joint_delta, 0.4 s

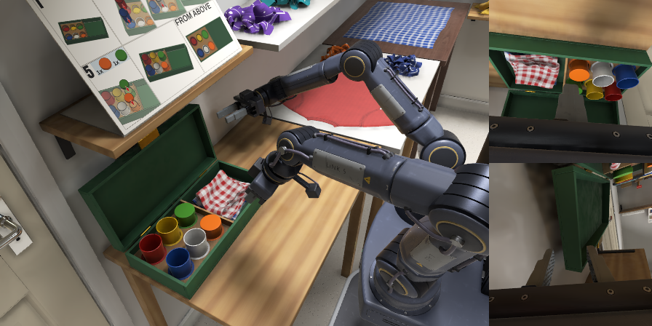R joints -9 50 -25 70 95 71 -110, 684 -68 175, 43 90 -8, -88 44 17, 44. L joints -23 -8 -8 116 -36 48 28, 425 226 190, 54 0 -84, 0 100 0, 0. Torso joints 331. Base. Camera 93 744 802, 42 -65 -64, -87 -49 -8

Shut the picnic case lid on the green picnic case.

R484528515465511469509504 B500500500
